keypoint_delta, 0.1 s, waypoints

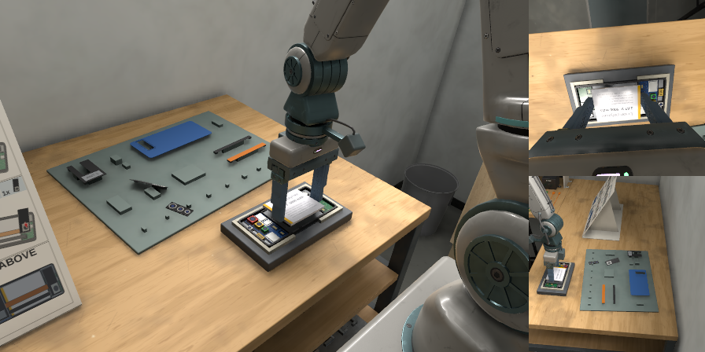R 87 431 560, 1 100 -6, -74 -3 -68, 81. Camera 479, 4 56 83, 100 -7 0

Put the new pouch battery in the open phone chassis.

R499502501497500496503500502
